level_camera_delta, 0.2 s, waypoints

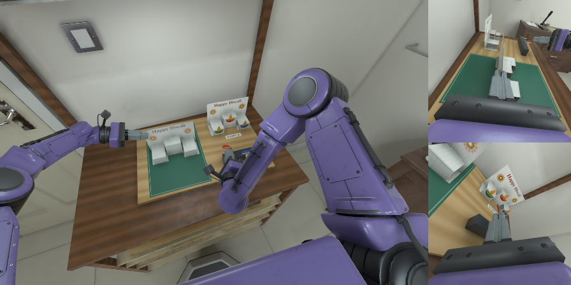R 58 546 388, 0 23 97, 35 -91 22, 1. L -286 534 467, 90 34 27, 29 0 -96, 0. Base. Head -15 51. Camera 666, 0 78 63, 100 0 0

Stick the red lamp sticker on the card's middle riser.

R474480507478508547499 L500501500500500500499 E500500
